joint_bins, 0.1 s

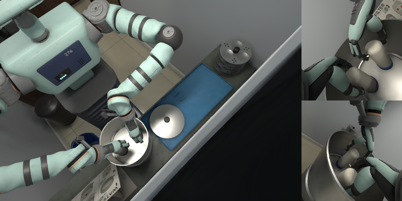R joints 101 58 -109 113 107 -27 4, 427 -78 260, 0 -1 -100, 36 93 0, 53, tips 13 6 105, 18 72 105, 3 72 106. L joints 89 42 -87 117 75 -85 115, 433 16 260, -1 0 -100, -97 24 0, 54, tips 13 -6 105, 17 -72 106, 3 -73 106. Torso joints 372. Base. Camera 611 15 989, -31 20 -93, 68 73 -7

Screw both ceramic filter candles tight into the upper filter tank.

112 123 150 113 161 94 81 167 128 128 128 128 128 128 128 128 128 138 117 121 120 150 104 173 170 128 128 128 128 128 128 128 128 128 128 128 128 128
